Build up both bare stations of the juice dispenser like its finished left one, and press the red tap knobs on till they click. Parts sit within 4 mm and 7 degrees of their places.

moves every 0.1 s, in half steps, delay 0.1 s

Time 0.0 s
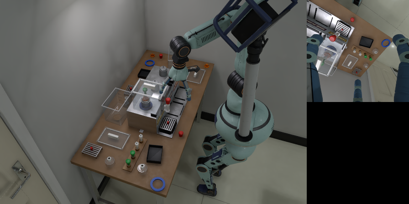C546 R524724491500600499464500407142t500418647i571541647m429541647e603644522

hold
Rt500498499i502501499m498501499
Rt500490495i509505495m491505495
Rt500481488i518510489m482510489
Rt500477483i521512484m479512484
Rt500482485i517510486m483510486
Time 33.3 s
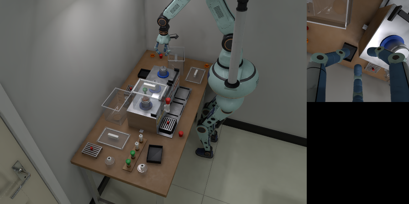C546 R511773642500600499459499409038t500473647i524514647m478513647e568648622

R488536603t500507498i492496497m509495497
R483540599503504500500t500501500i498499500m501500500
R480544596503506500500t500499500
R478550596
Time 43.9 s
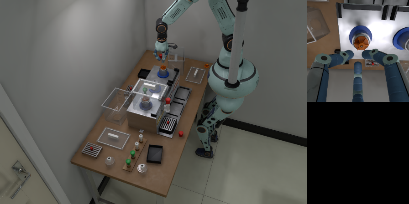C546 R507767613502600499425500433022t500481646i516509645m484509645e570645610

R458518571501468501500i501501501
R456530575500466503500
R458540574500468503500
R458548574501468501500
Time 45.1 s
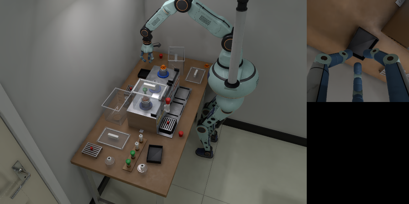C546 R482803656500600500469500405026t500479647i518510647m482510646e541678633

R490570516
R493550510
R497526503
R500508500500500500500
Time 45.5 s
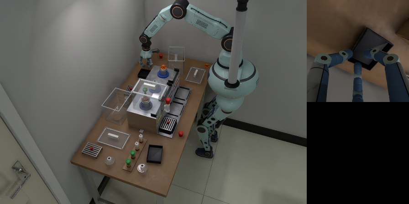C546 R480817659500600500469500405026t500479647i518510647m482510646e536691637

hold
hold
R500516500
R501532499
R503540500
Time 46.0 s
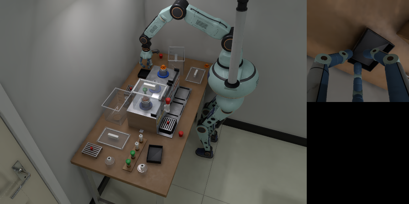C546 R480819659500600500469500405026t500479647i518510647m482510646e535693637

R500542500t500503500i497498500m503499500
R500538500t500507498i492495497m508496497
R500530500t500503500i497499500m503499500
R500516500t500508496i490494495m510494495
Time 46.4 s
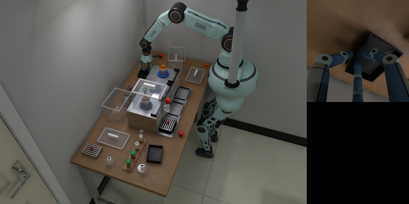C546 R481827659500600500469500405023t500481647i517510647m483510646e533699638

Rt500499501i501501501m498501501
Rt500498501i503501501
Rt500500502i501500503m499501503
Rt500503501
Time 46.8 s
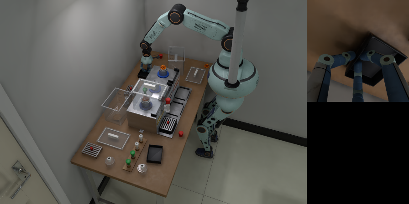C546 R481830659500600500469500405014t500485646i512507645m487507645e533701638

Rt500504501i497498501
Rt500505500i495498500m504497500
Rt500506500i495497500m504497500
Rt500506500i495497500m504497500
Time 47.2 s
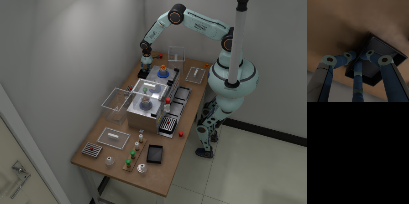C546 R481830659500600500469500405010t500487647i511506647m488507647e533701638

Rt500500499i494496499m500500499
Rt500507496i492495495m507495496
Rt500517489i481488485m519488486
Rt500526483i474483475m528483477
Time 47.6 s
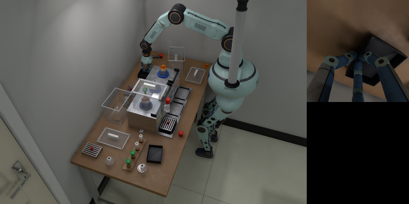C546 R481830659500600500469500405003t500489647i506505647m491506646e533701638

Rt500527481i473482474m528483475
Rt500526482i474482475
Rt500526483
hold
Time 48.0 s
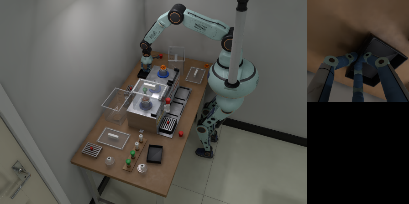C546 R481830659500600500469500405000t500492646i504504645m494504645e533701638

hold
R497478497500502500500
R494452492500506500500
R489426477500516500500
R483410466500526500500i475481476
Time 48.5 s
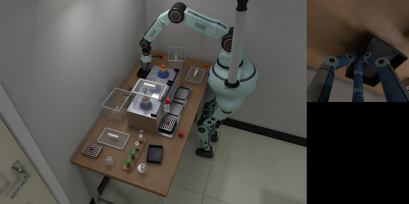C546 R480825658500600500467500406000t500492646i504504645m494504645e534697637

R477404455500534500500
R476408448500542500500
R479414448500548500500
R484418448500552500500
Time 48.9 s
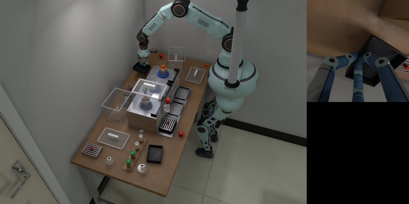C546 R475805649499600501444500417000t500492646i504504645m494504645e537683630

R494424452499556501500
R503428460499558501500
R513434470497558500500t499525483i476480476
R523436474497560500500
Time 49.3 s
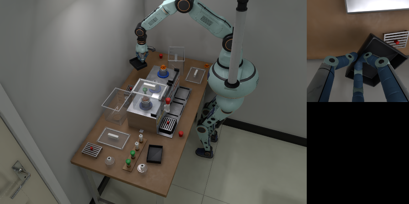C546 R474788639499600501415500447000t500492646i504504645m494504645e542672623

R532436484500560500500
R542436494500558500500
R551434503500556500500
R559432511500556500500
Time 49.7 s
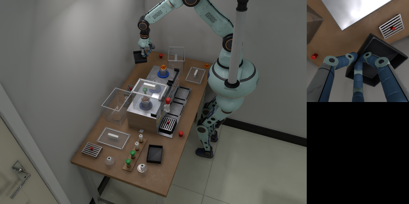C546 R481773635499600501401499490000t500492646i504504645m494504645e551661620

R561440515499550501500
R557450517497542500500
R542464514499530499500
R528476511501520499500t499525483i476479476
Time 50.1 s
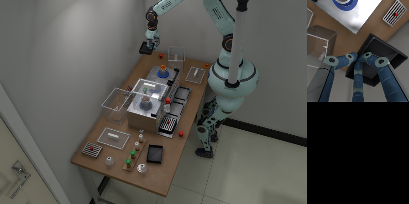C546 R494760638499600500404498527000t500492646i504504645m494504645e565650619

R514488506501510499500t499525483
R504496501i472483474
hold
hold
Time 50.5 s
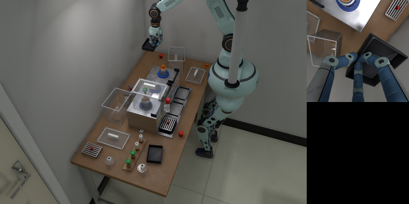C546 R498757639499600501407499536000t500492646i504504645m494504645e569647619

hold
Ri473482474 B497502500
B493507500
B488512500
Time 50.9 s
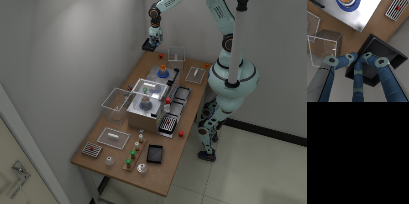C546 R498757639499600501407499536000t500492646i504504645m494504645e569647619

B483516500
B478520500
B474524500
B471527501
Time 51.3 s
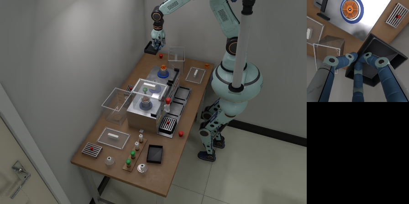C546 R503757628499600501407499536000t500492646i504504645m494504645e573647610

B468530501
B465533500
B463534500
B462535501
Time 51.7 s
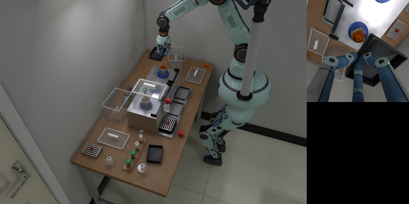C546 R511757610499600501407499536000t500492646i504504645m494504645e581647592

B461536501
B461537500
R500500500 B461537500
B462535500
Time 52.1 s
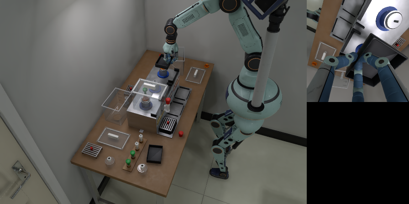C546 R520757591499600501407499536000t500492646i504504645m494504645e591647571

B463534501
B466532501
B470529500
B473525500
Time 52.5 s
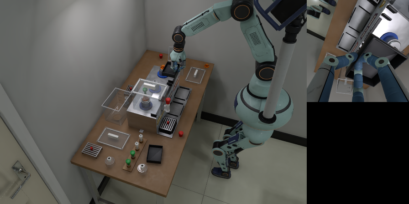C546 R530757570499600501407499536000t500492646i504504645m494504645e601647551

B477522500
B481518500
B485513500
B490509500
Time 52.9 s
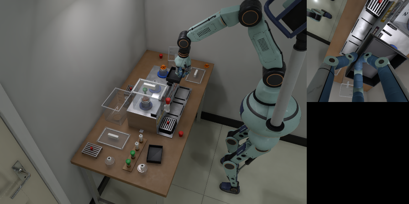C546 R536757556499600501407499536000t500492646i504504645m494504645e607647538

B495505500
hold
hold
hold
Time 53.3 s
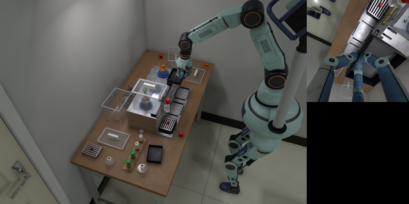C546 R538757554499600501407499536000t500492646i504504645m494504645e609647534

hold
hold
hold
hold
R500520500
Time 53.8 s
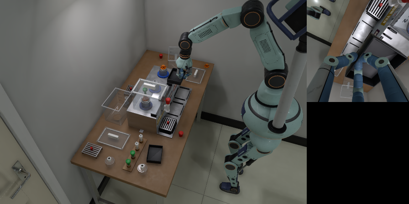C546 R538757554499600501407499536000t500492646i504504645m494504645e608647534

R503544500
R503568500
R503582500
R503592500
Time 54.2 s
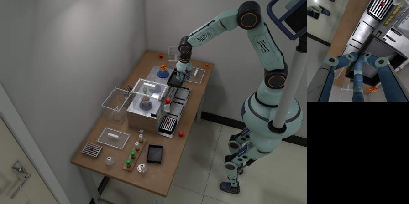C546 R538766554500600501407499536000t500492646i504504645m494504645e604650535

R503596500
R503596500499500501500
R503596500
R503594500
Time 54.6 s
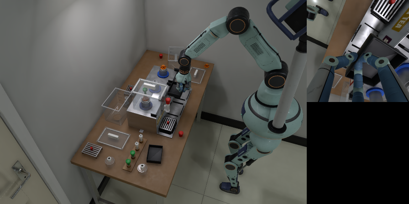C546 R539787554500600501407499536000t500492646i504504645m494504645e594659539

R503594500
R500586500
R500576500
R500558500
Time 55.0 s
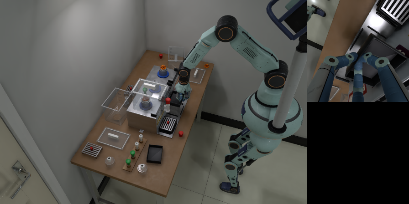C546 R539808554500600500407500536000t500492646i504504645m494504645e584672542

R500538500
R501518499
hold
hold
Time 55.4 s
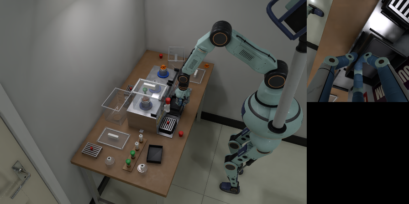C546 R539817554499600501407499536000t500492646i504504645m494504645e579678543

hold
R500500500
R500504500
R500508500
R500512500
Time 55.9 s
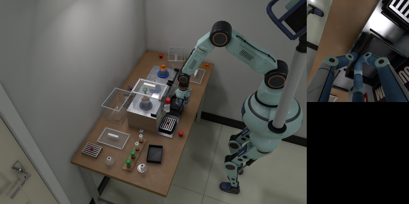C546 R539817554499600501407499536000t500492646i504504645m494504645e579678543

R501512501
R500510503
R499510501500498503500
R500510500
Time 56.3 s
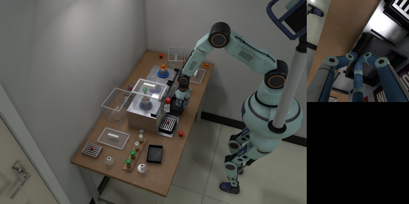C546 R539820554499600501407499536000t500492646i504504645m494504645e578680543

R501510499
R500512500
R500512500
R500510500
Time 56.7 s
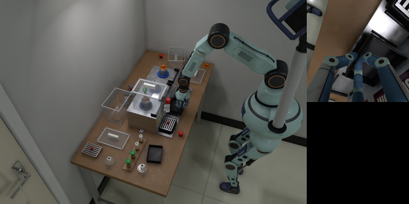C546 R539823554498600500406498535000t500492646i504504645m494504645e577682544

R500510500
R500510500
R500510500
R500512500
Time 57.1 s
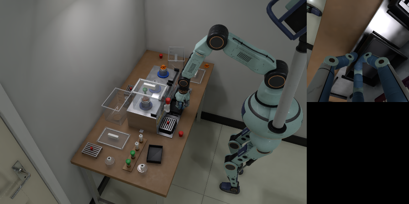C546 R539825554498600500406498535000t500492646i504504645m494504645e576684544

R500512500
R500510500
R500510500
R500510500
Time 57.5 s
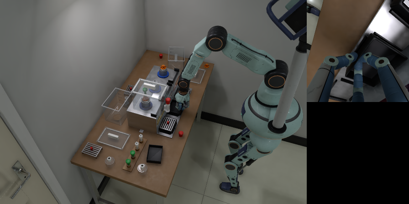C546 R539828554498600500406498535000t500492646i504504645m494504645e575686544

R500500500
hold
hold
hold
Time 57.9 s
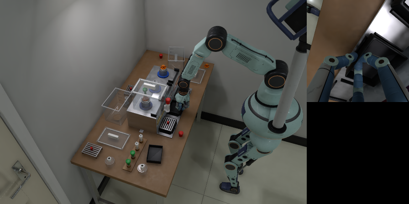C546 R539828554498600500406498535000t500492646i504504645m494504645e575686544

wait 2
Rt500520488i477485481m523486482
R499500501t500508496i491494494m509494494
Rt500499500i501500500m499500500
Rt500497500i502501500m498501500
Rt500496500i504502500m496502500
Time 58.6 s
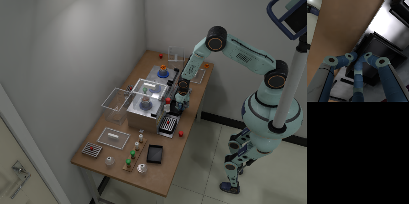C546 R539828554498600501406498535002t500490646i506506646m493506645e575686544

Rt500488500i511505500m491505501
Rt500486500i512505500m490504501
Rt500491500
Rt500498500
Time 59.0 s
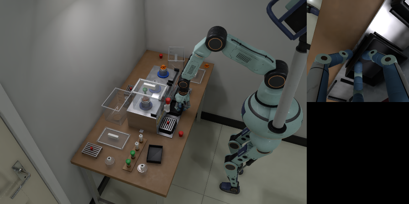C546 R539828554498600501406498535023t500478646i515510646m484510646e575686545

Rm498501500
R500498500
R500480497
R501458496
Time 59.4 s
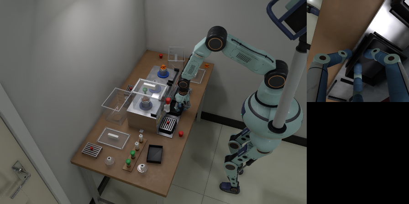C546 R539827554498600501406498535028t500478646i519511646m482511646e575686544

R503440486
R509432472i501500500
R513440448499498499500t500505498i494496497m506497497
R516456425499494499500t500501500i500499500m500500501
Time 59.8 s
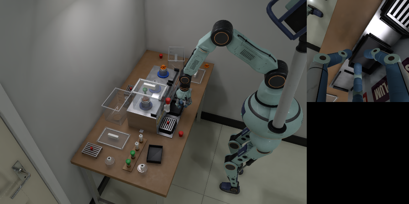C546 R540816551498600501406498535028t500478646i519511646m481511646e580676541

R513470408500494500500t500507497i491495496m509495496
R510478402501494499500t500514494i484490491m517490491
R504484400500494497500t500498501i502501502m498501501
R499488400499494499500
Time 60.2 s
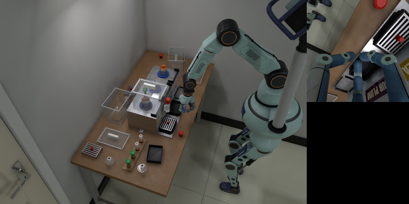C546 R543808529499600501405498530003t500489642i507504641m493504641e584668529

R487492400497494500500
R479494400499494499500
R470498402499492499500
R461500404499492499500i501501500
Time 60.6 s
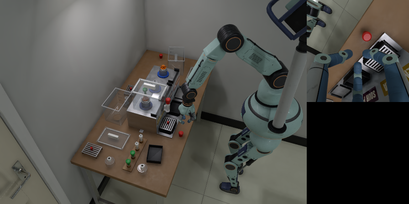C546 R540806507499600501403499526024t500479646i517510647m483510646e584668516

R452504409500494500500
R444506415499494501500
R435510421497494500500
R429512426497494500500
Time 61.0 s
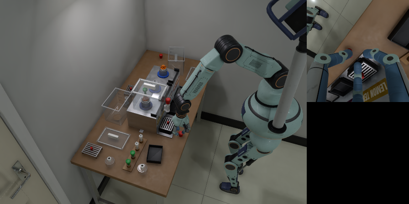C546 R529807487500600500402500521025t500479646i518510647m482510646e580674505

R425516433500494500500
R421520438500494500500
R425528448499494501500
R432536457499494501500
